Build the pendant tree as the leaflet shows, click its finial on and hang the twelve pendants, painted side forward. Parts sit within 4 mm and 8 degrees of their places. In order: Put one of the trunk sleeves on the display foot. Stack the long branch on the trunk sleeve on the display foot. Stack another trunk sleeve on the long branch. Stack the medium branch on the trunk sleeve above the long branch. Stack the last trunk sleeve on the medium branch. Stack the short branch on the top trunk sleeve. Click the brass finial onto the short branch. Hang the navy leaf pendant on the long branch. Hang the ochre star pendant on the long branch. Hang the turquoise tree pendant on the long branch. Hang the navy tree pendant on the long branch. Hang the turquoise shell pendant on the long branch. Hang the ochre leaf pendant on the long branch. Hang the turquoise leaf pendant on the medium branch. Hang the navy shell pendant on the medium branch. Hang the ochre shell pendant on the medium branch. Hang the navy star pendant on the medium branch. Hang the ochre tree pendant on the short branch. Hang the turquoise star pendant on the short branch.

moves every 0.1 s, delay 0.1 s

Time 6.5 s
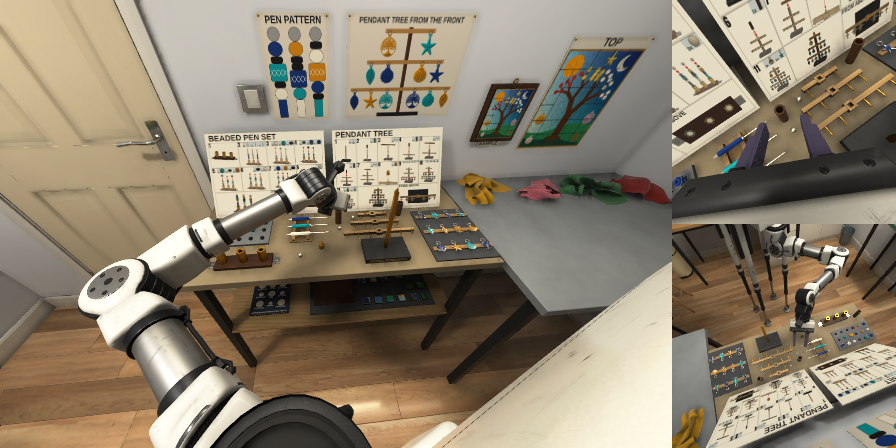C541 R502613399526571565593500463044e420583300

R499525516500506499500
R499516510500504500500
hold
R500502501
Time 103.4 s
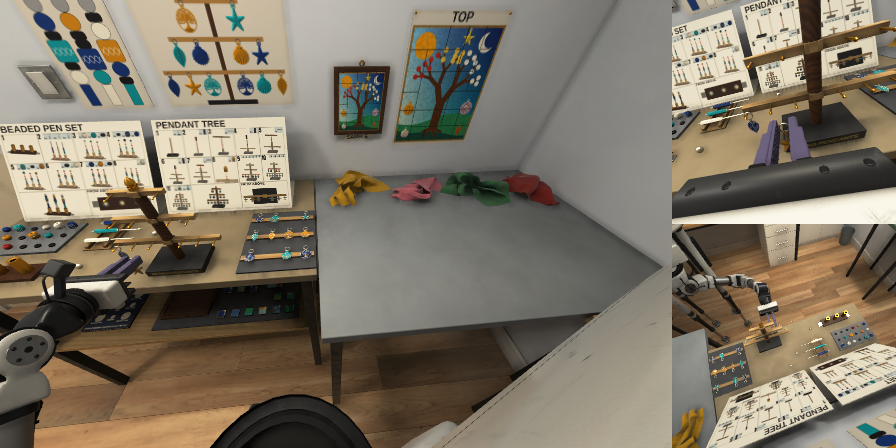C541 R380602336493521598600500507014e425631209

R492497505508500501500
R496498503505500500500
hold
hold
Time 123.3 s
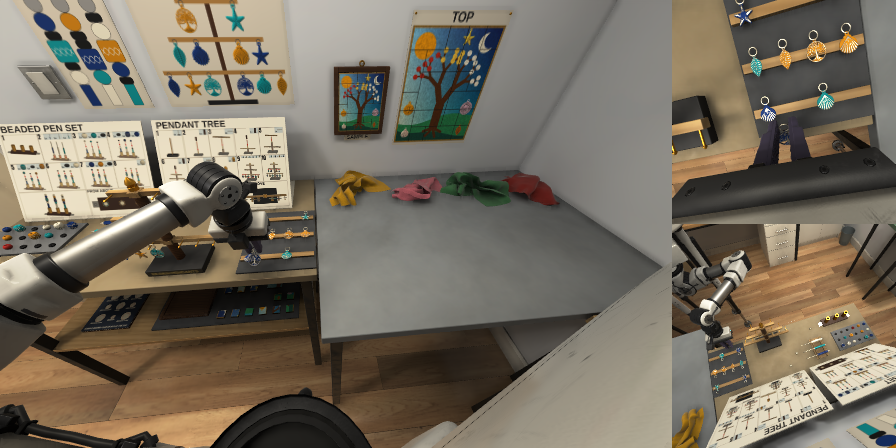C541 R444607346498594534600500508014e402566243

R457500486519500502500
R459499488519500502500
R462498491519500502500
R464497493519500501500
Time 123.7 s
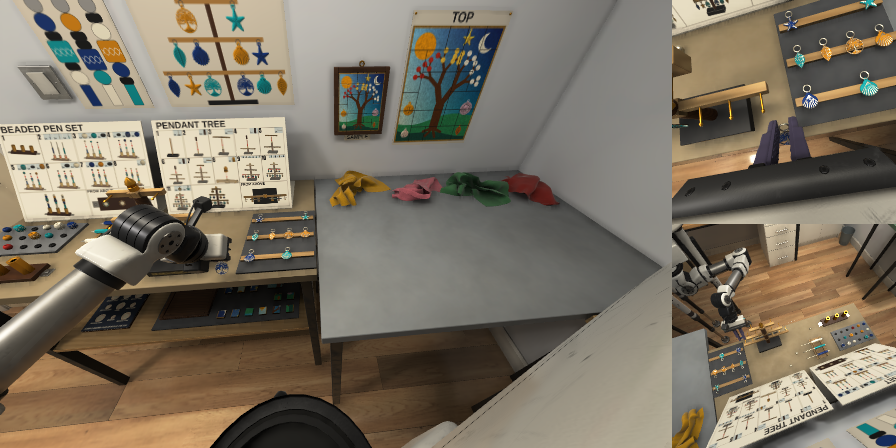C541 R426607340495581558600500508014e405581219

R468496496519500501500
R471494498519500502500
R475493500518500502500
R478492502517500501500
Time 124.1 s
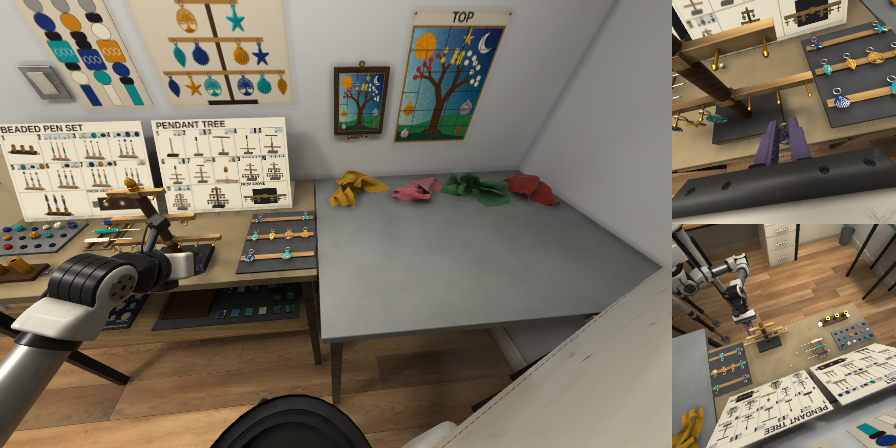C541 R413605339494562578600500507014e411598206

R483493503515500501500
R487493503512500501500
R492495502509500501500
R496497501505500501500
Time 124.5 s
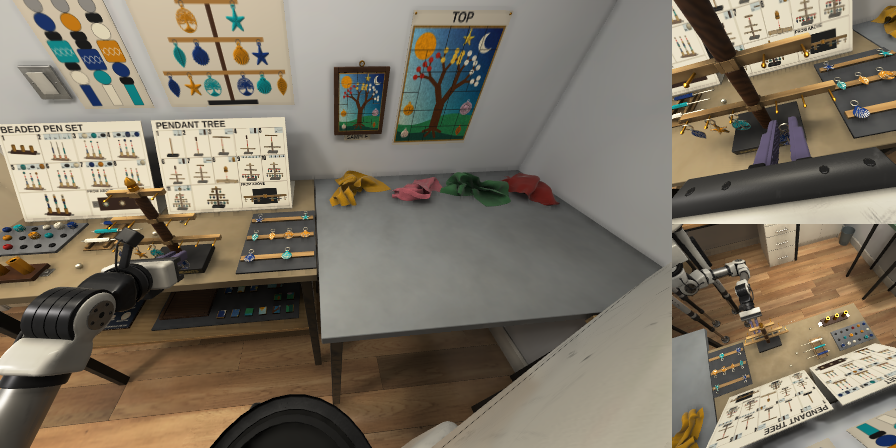C541 R406602340494546589600500507014e416608203

R499499500503500500500
hold
R500500500
hold
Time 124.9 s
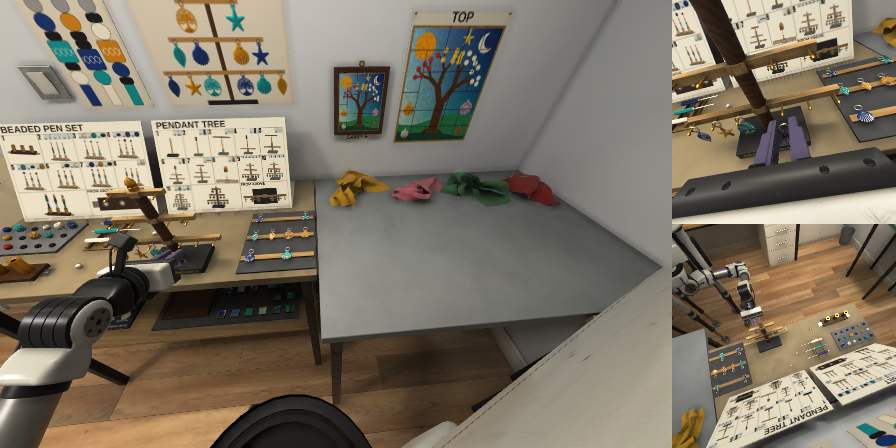C541 R405601340493542591600500507014e416610203

hold
R500500504
R499499507
R499499511500499500500
R498499513
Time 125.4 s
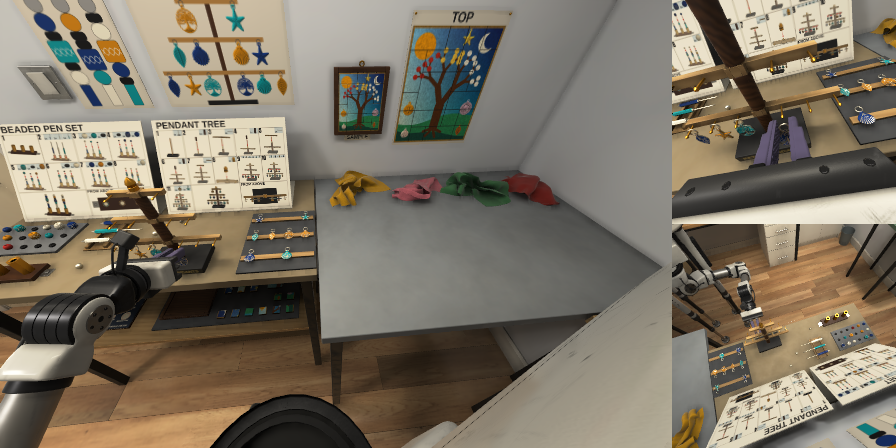C541 R405601342494542590600500507014e415609205

R499500515
R499501513
R499501509
R499502505
